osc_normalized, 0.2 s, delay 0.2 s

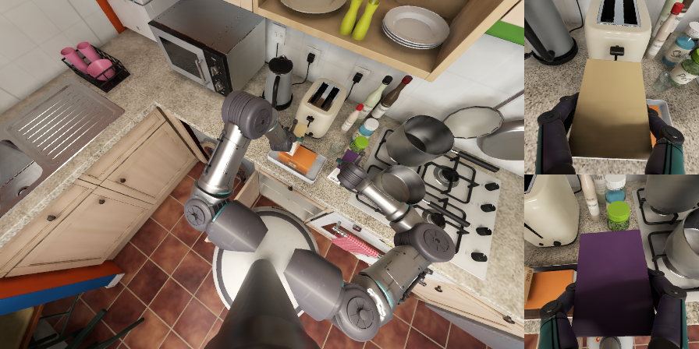R 437 -89 1117, 67 0 -74, 0 -100 0, 56, tips 0 -32 96, 8 34 97, -8 37 98. L 450 144 1111, 76 0 -65, -1 -100 -1, 56, tips 0 33 97, 8 -33 97, -8 -37 98. Camera 28 31 1720, 30 20 -93, 55 -84 0

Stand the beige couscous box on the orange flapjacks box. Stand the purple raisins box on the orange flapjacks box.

[0.000, 0.000, 0.000, 0.000, 0.000, 0.000, 0.02, 0.000, 0.000, 0.000, 0.000, 0.000, 0.000, 0.000, 0.000, 0.000, -0.003, 0.005, -0.005, 0.000, 0.000, 0.000, 0.00, 0.000, 0.000, 0.000, 0.000, 0.000, 0.000, 0.000, 0.000, 0.000]
